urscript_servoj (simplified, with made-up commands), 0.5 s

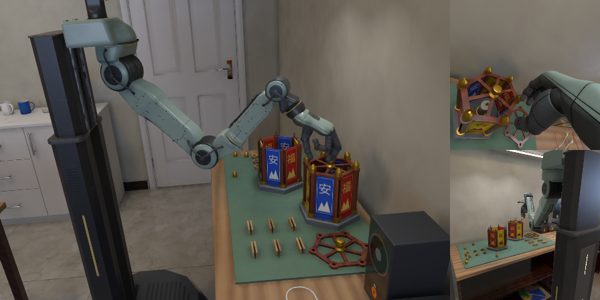R joints 19 40 99 -2 -100 1, 723 -211 278, 3 -2 -100, 93 -37 4, 40, tips 19 27 149, 31 86 150, 8 86 150, -14 48 79. Torso joints 606. Base. Camera 394 -1309 774, 2 93 -38, 100 -5 -7
servoj([0.3375, 0.6949, 1.7234, -0.0284, -1.7373, 0.0252])
rq_move(166)
set_thumb([0.019, 0.027, 0.149])
set_index([0.031, 0.086, 0.150])
set_middle([0.008, 0.086, 0.150])
set_ring([-0.014, 0.048, 0.079])
set_torso([0.606])
set_base([0.000, 0.000, 0.0000])

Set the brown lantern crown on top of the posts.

servoj([0.4900, 0.6390, 1.5329, 0.1729, -1.5306, -0.2350])
set_thumb([0.020, 0.026, 0.149])
set_index([0.031, 0.085, 0.150])
set_ring([-0.014, 0.048, 0.080])
set_base([0.000, 0.000, 0.0006])
